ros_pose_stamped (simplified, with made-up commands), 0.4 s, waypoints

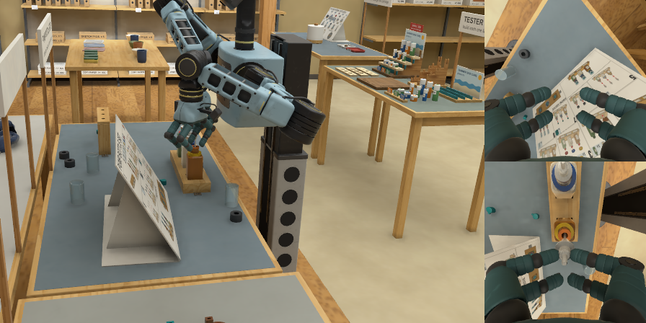R 218 96 198, 0 0 -100, -100 0 0, 11, tips 19 -14 108, 19 13 109, -19 10 107, -19 -10 107. L 289 409 249, 0 0 -100, 75 66 0, 33, tips 19 25 109, 19 -25 109, -19 -24 109, -19 25 109. Base. Camera 507 1727 728, -25 -90 -35, -97 24 5
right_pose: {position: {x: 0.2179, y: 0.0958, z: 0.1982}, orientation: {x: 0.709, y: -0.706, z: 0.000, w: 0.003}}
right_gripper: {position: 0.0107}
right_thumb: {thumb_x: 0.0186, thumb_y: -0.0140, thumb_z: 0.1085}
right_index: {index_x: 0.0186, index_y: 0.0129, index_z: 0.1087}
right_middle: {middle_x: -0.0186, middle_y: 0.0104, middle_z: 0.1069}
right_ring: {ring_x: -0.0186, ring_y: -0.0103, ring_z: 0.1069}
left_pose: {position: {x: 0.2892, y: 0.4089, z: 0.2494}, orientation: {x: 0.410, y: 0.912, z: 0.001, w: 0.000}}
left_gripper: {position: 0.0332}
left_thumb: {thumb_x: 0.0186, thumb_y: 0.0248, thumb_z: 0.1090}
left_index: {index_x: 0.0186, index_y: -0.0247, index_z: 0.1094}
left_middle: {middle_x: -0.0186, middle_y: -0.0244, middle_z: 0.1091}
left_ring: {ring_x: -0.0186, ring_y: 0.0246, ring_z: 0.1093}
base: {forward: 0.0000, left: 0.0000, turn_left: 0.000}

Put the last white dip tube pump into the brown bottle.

right_pose: {position: {x: 0.2172, y: 0.0949, z: 0.1402}, orientation: {x: 0.709, y: -0.705, z: -0.001, w: 0.001}}
right_gripper: {position: 0.0000}
right_thumb: {thumb_x: 0.0186, thumb_y: -0.0116, thumb_z: 0.1073}
right_index: {index_x: 0.0186, index_y: 0.0088, index_z: 0.1064}
right_middle: {middle_x: -0.0186, middle_y: 0.0108, middle_z: 0.1068}
right_ring: {ring_x: -0.0186, ring_y: -0.0106, ring_z: 0.1068}
left_pose: {position: {x: 0.2893, y: 0.4088, z: 0.2493}, orientation: {x: 0.410, y: 0.912, z: 0.000, w: 0.000}}
left_gripper: {position: 0.0335}
left_thumb: {thumb_x: 0.0186, thumb_y: 0.0249, thumb_z: 0.1090}
left_index: {index_x: 0.0186, index_y: -0.0245, index_z: 0.1093}
left_middle: {middle_x: -0.0186, middle_y: -0.0239, middle_z: 0.1094}
left_ring: {ring_x: -0.0186, ring_y: 0.0248, ring_z: 0.1094}
